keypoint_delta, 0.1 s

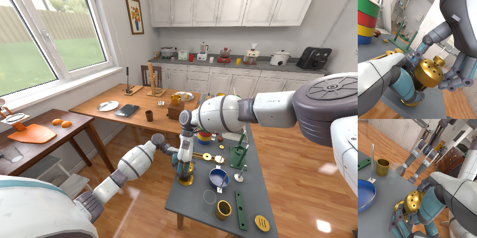R 36 579 372, -2 100 0, -31 0 -95, 73, tips 25 10 153, 31 104 155, 6 103 154. L 40 648 375, 28 43 -86, -95 0 -31, 49, tips 21 -21 153, 29 -90 154, 5 -91 154. Base. Camera 700, 0 59 81, 100 0 0

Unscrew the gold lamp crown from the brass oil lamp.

R497502502475499492530501512t499501500i500498500m500499500 L501501499513499505486499495t503468493i500521495m500511497 B500500500
